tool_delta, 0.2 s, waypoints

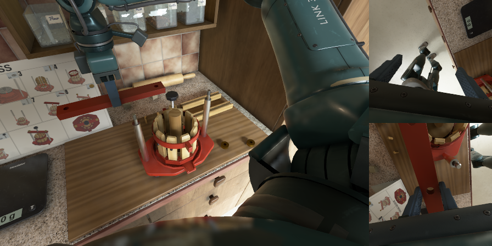R -171 247 343, -2 100 2, 43 3 -90, 35. L -377 166 -55, 0 100 0, 21 0 98, 110. Base. Head -38 45. Camera 1410, 0 70 71, 100 0 0

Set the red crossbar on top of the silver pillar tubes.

R546520476501501499465 L500499500500500500500
